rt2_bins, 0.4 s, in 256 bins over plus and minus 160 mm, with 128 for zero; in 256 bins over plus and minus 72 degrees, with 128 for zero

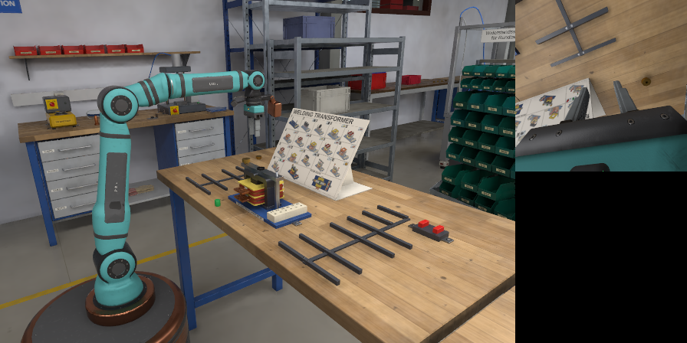R 681 -178 168, -1 -1 -100, 37 93 -1, 45. Base. Camera -443 -1233 495, 70 65 -31, 67 -74 -3

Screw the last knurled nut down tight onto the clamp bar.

0 191 176 94 128 128 186 150 128 128 128
